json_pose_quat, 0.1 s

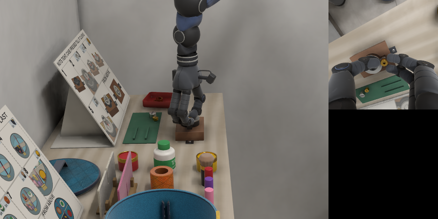R 718 -290 854, 0 0 -100, 37 93 0, 15, tips 0 -20 159, 15 18 160, -15 18 160. Base. Camera 495 1182 1459, 19 -92 -36, -98 -18 -5
{"arm": {"position": [0.718, -0.290, 0.854], "rotation": [0.001, -0.191, -0.982, 0.001], "gripper": 0.015, "thumb": [0.000, -0.020, 0.159], "index": [0.015, 0.018, 0.160], "middle": [-0.015, 0.018, 0.160]}, "base": [0.000, 0.000, 0.000]}

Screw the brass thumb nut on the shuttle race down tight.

{"arm": {"position": [0.719, -0.290, 0.854], "rotation": [0.001, 0.002, -1.000, 0.001], "thumb": [0.000, -0.020, 0.158]}}
